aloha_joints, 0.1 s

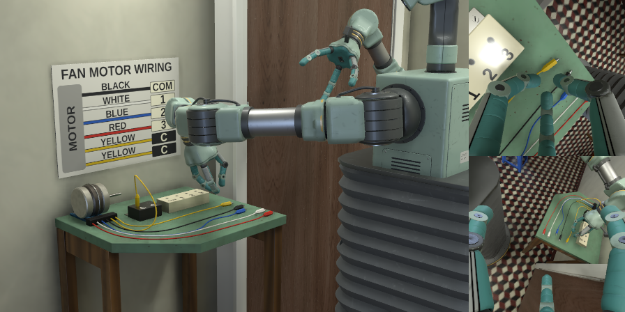R joints 78 36 -32 115 -99 109 -130, 391 -70 354, -6 77 -63, 100 4 -5, 142, tips 0 -82 147, 71 41 147, -71 41 147. L joints 85 31 -88 66 -98 94 -100, 595 153 65, -10 -41 -91, -21 -88 42, 21, tips 0 19 147, 15 -9 146, -16 -9 146. Torso joints 322. Base. Camera -655 1325 534, 69 -69 -22, -71 -71 0
[1.478, 0.548, -1.536, 1.144, -1.717, 1.640, -1.749, 0.14, 0.000, 0.019, 0.147, 0.015, -0.009, 0.146, -0.016, -0.009, 0.146, 1.364, 0.633, -0.562, 2.011, -1.733, 1.901, -2.271, 1.00, 0.000, -0.082, 0.147, 0.071, 0.041, 0.147, -0.071, 0.041, 0.147, 0.322, 0.000, 0.000, 0.000]

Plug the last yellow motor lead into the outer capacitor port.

[1.486, 0.530, -1.559, 1.178, -1.759, 1.624, -1.686, 0.14, 0.000, 0.018, 0.147, 0.016, -0.009, 0.147, -0.016, -0.010, 0.147, 1.364, 0.633, -0.562, 2.011, -1.733, 1.901, -2.271, 1.00, 0.000, -0.082, 0.147, 0.071, 0.041, 0.147, -0.071, 0.041, 0.147, 0.322, 0.000, 0.000, 0.000]
